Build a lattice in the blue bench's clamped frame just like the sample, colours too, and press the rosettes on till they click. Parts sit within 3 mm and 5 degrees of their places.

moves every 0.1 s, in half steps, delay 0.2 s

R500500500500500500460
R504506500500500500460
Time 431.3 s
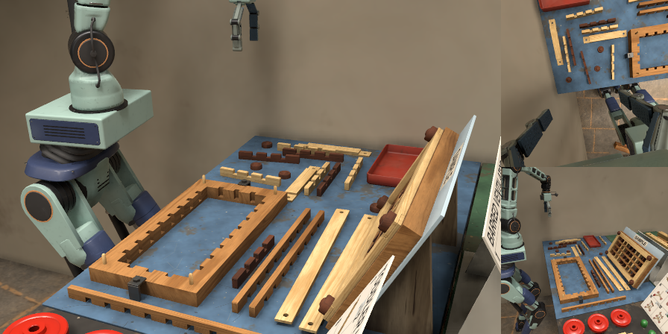C523 R495582668501600500468500405138e419485632

R509516500500502500460
R521534499500502500460
R533554501500504500460
R546570503500504500460
R550582504500506500460
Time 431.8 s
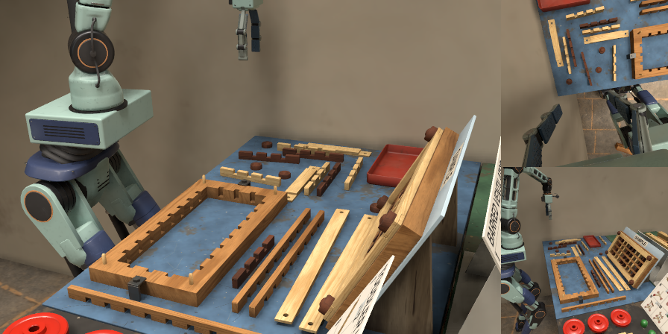C523 R499589668501600500467500406089e425487634

R552586504501506498460
R552584504501506498461
R552584504501506498500
R553586503501504498500
R555586504501504498500
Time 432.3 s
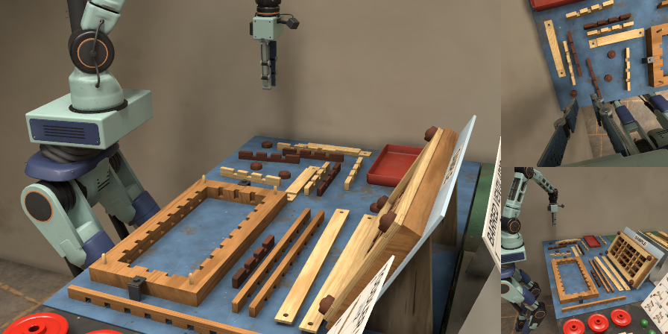C523 R514612669500600500462500408021e445497640

R554584505501506498500
R552586504501506498500
R550586504501506498500
R544578503
R530568502499502497500
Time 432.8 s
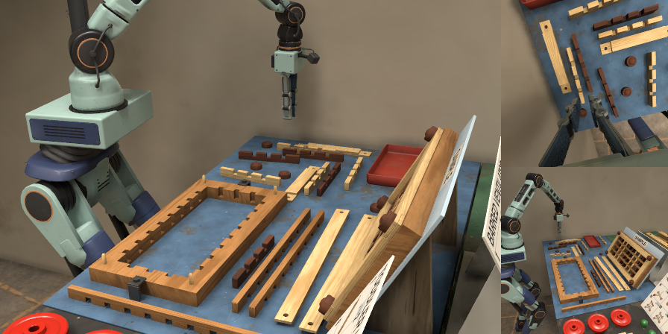C523 R528636670499600500457500410021e463513645

R517550502499502497500
R506534501
R502520501
R500512500501500498500
hold
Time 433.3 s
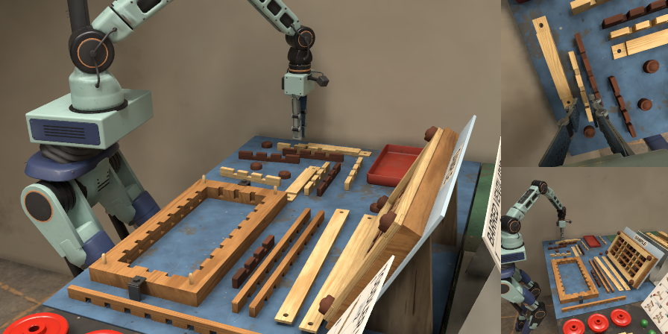C523 R532649670500600499456500410021e469523647

hold
hold
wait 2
R499510502
R501520503
R501528503
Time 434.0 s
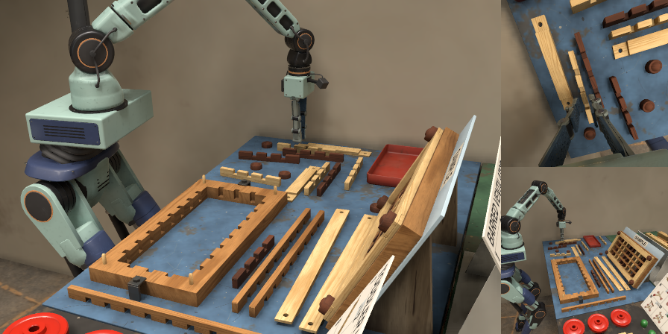C523 R532650670501600500456500410021e470523647

R502532501
R500528500
R502520501
R501510503
R499508502
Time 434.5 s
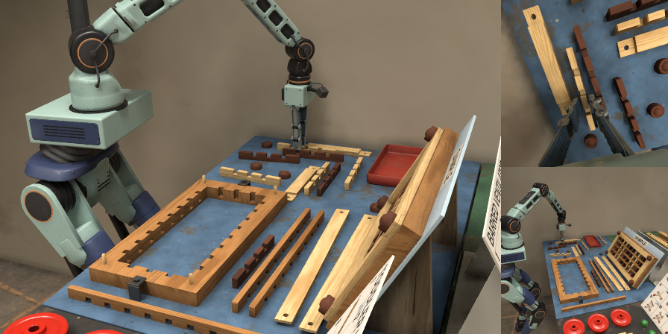C523 R533657671500600500456500410021e472528648

hold
hold
R501498498500500500479
hold
R500500500
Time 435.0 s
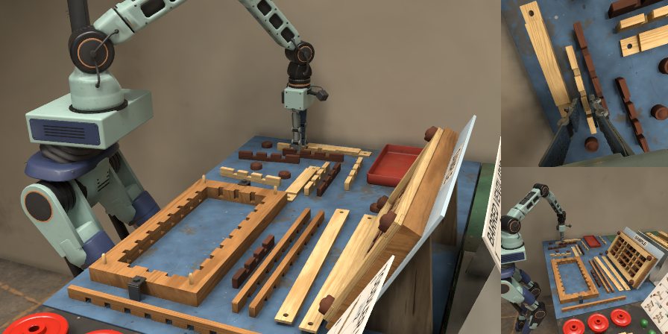C523 R532658671500600500456500410021e472528649

hold
hold
hold
hold
hold
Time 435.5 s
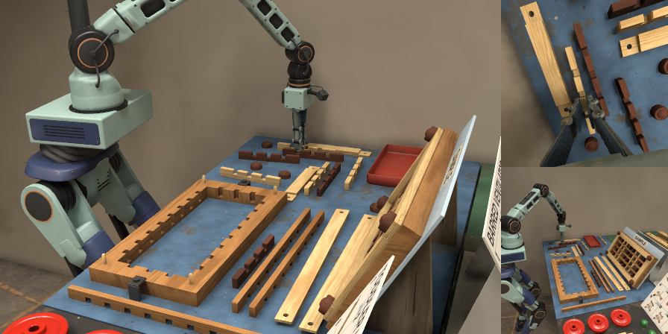C523 R532658671500600500456500410011e472528649

R500488500
R500472500
R499446497
R496428491
R480434469
R464452443
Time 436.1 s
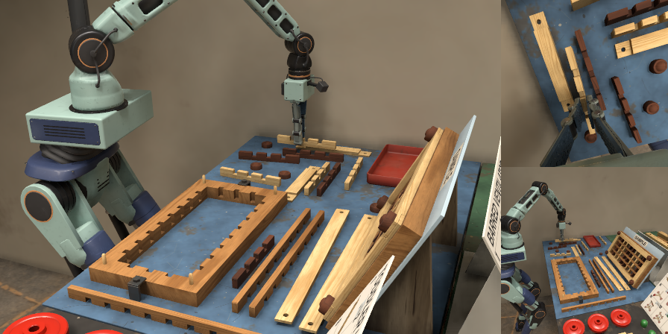C523 R532648670501600500456500410011e468521647

R453474421
R448490414
R446500413499498502500
R446500413
R447500411
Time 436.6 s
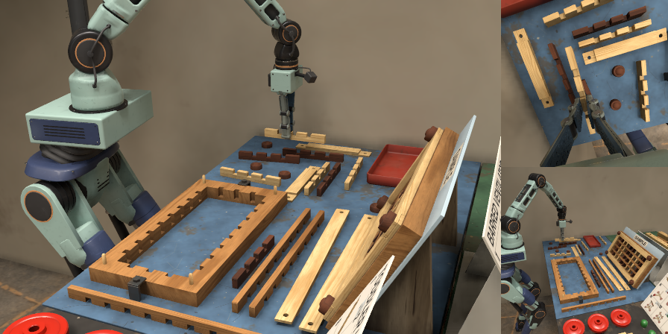C523 R518641648501600500457500410011e460508636

R447500411
R446500413
R445498415
R446498413
R447500411
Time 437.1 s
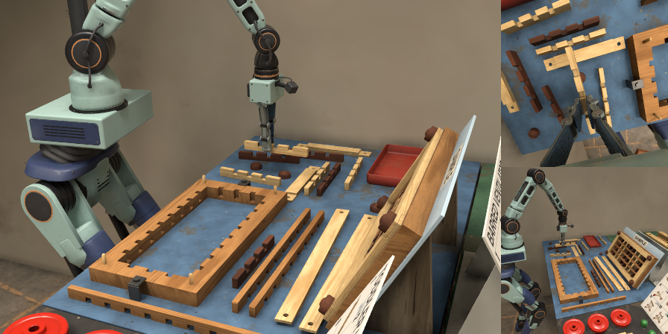C523 R505641626501600500457500410011e452500623

R446500413
R445500415
R448500414
R446500413499498502500
R446500413
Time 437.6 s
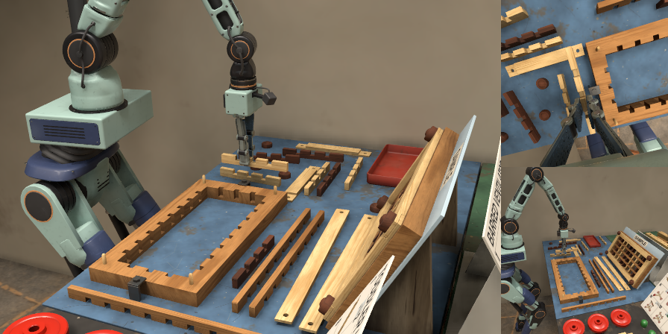C523 R490641602500600500457500410011e444496611

R448500414
R449502412
R449504417
R459516436
R471528456
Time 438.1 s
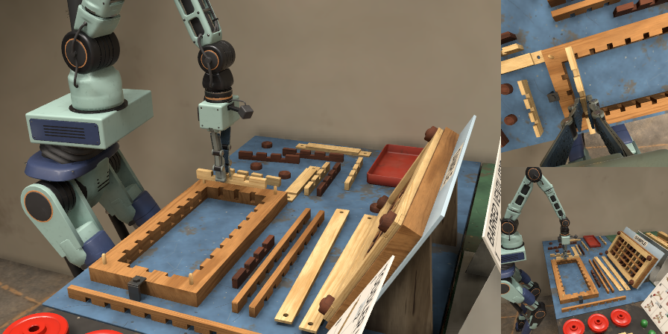C523 R475641578500600500458500409011e437495599

R487532477
R497526494
R500516500
R502508501
R500504500
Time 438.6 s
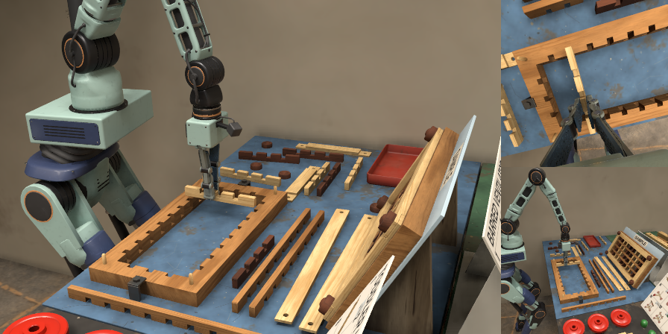C523 R471648572500600499458499409011e440499593

hold
hold
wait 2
R502502501
R504506500500498500500
R503508499
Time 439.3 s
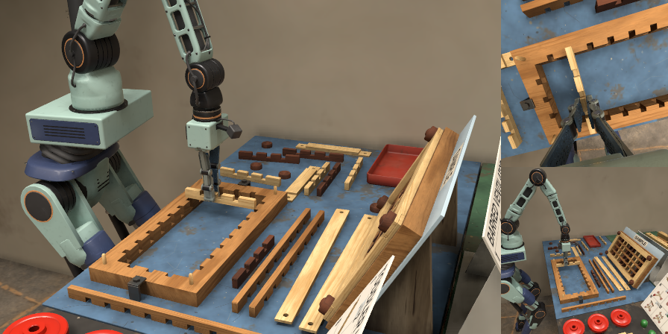C523 R471649572500600499458499409011e441499593

R500508500
R499506502
R500504500
R500504500
R500504500
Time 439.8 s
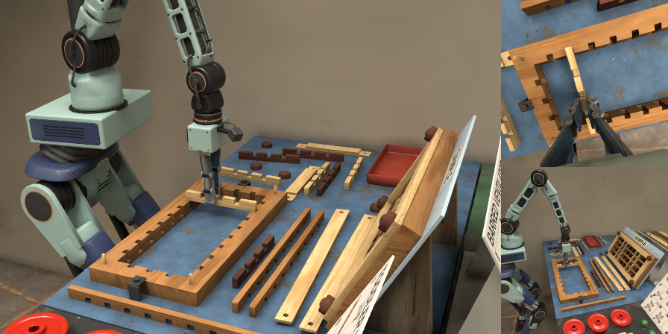C523 R472651572500600499458499409011e442501592

R500504500
R499504497
R501504498
R500508500
R499514502
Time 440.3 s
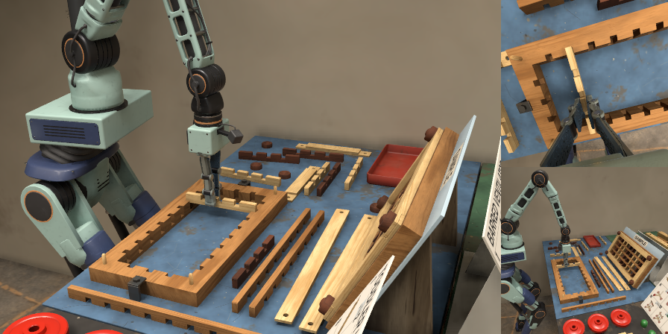C523 R472652572500600500458499409011e443501591

R499518502
R500518500
R501514498
R500510500
R500506500
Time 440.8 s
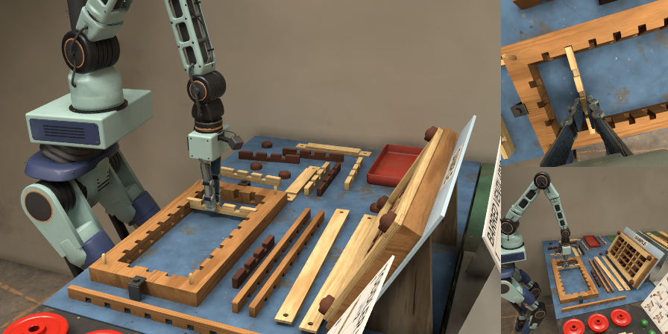C523 R472656572500600499458499409011e446504589

hold
hold
R500504500500500500511
hold
hold
hold
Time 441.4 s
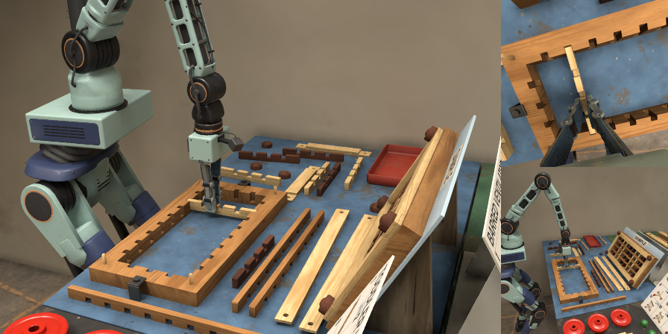C523 R472657572499600499458499409019e446505589

R500492500
R500482500
R503460504
R505436512
R514434534500502500500
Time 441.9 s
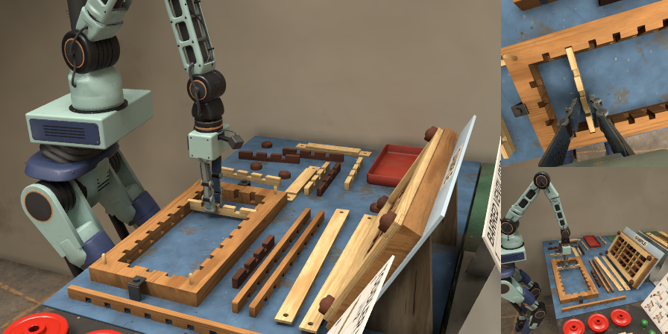C523 R472653572500600499458499409022e443502591

R527456566500504500500
R541482587502504501500
R544496593502504501500
R543500595500506500500
R544500597500506500500
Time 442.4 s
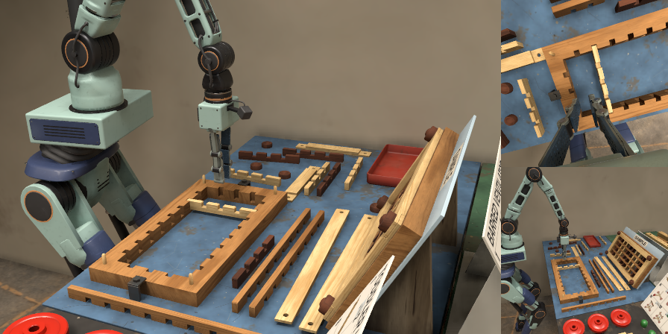C523 R481642592500600499455499411022e441495606

R542500596501504498500
R543502595501504498500
R538508587503504499500
R533518571503504499500
R522526545
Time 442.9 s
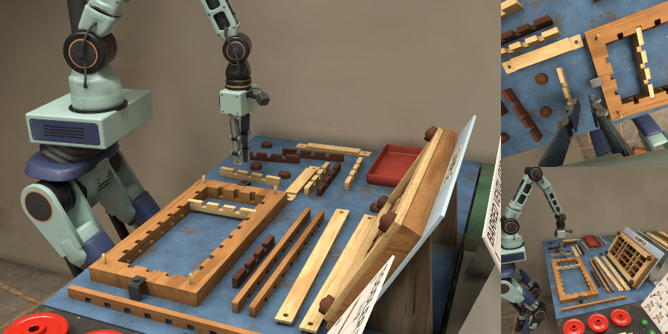C523 R492644618500600499451500413022e447497620

R509528521
R501522503
R499512497500500500500
R500506500
hold
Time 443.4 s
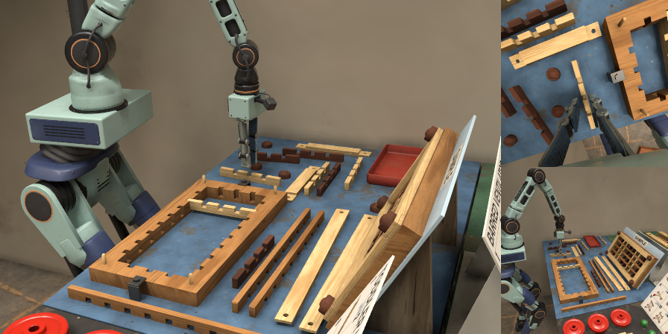C523 R494649622500600500450500413022e453501623

hold
hold
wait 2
R500508500
R500520500
R500528500
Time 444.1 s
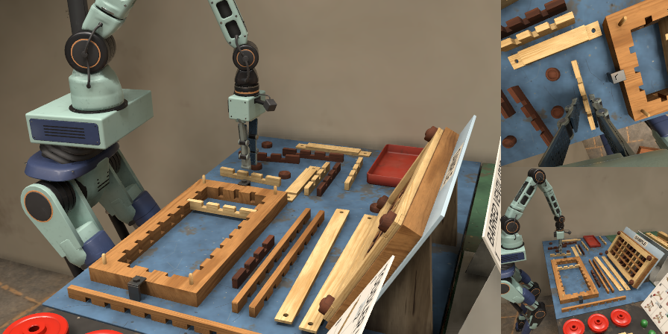C523 R494650622500600500450500413022e454502623

R500532500
R500528500
R500520500
R500512500
hold
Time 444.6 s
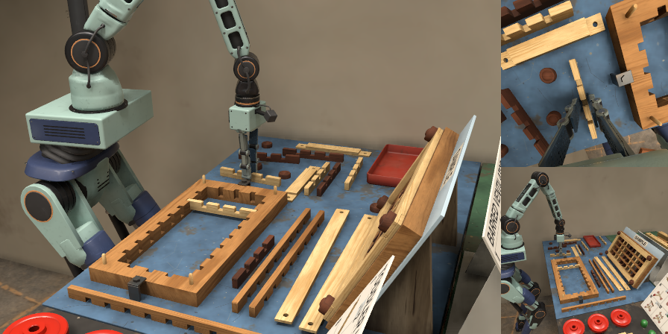C523 R494658622500600500450500413022e460507623

hold
R498500499500500500478
hold
hold
hold
hold
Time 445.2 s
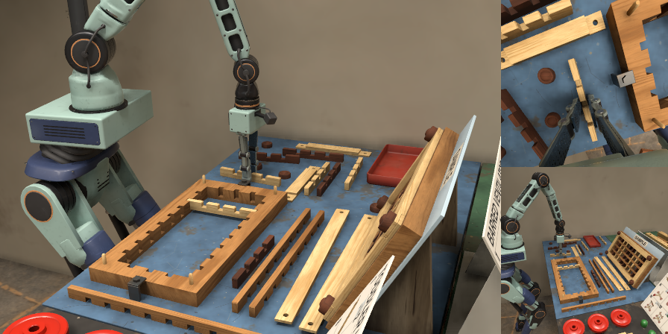C523 R494658622500600500451500413011e460507623

hold
hold
hold
R502486501
R500470500
R497442496
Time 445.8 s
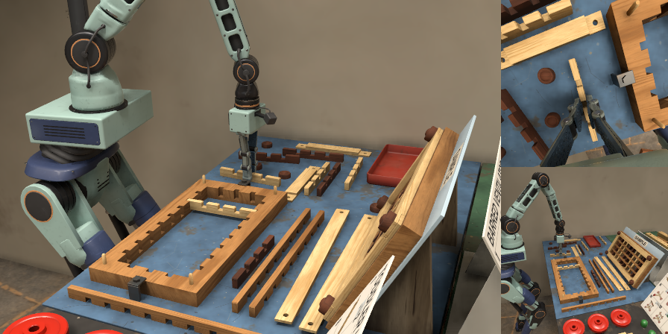C523 R494657622500600500451500413011e459506623

R495424488
R485434459500498500500
R473456425500496500500
R467480404502496501500
R462494399
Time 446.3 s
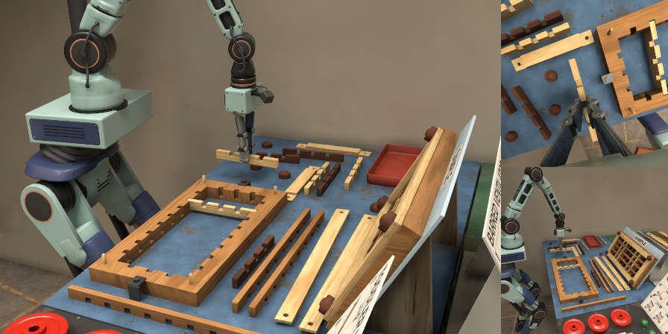C523 R491641613501600500452500412011e445496619

R463500397499496502500
R463500397
R463500397497496501500
R465500398498496499500
R465500398500496500500
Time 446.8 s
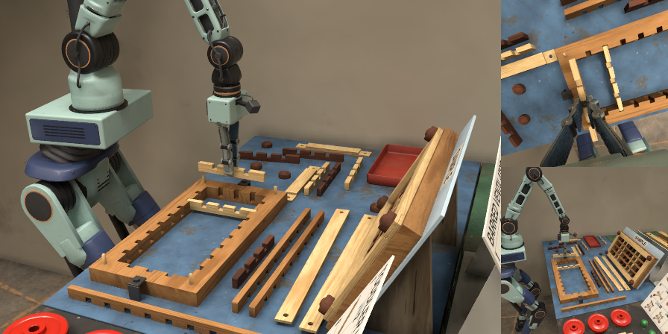C523 R481640585500600500455500411011e440495604

R464504400499496502500
R469516416e489516447
R478526439498498499500e499520454
R490530468e511520470
R497530489e516516481
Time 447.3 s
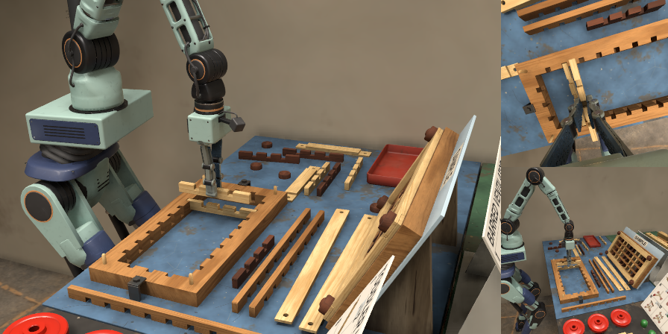C523 R472644561500600500458500409011e436499589

R500520500e513512493
R501510503e505506498
hold
hold
R500500500
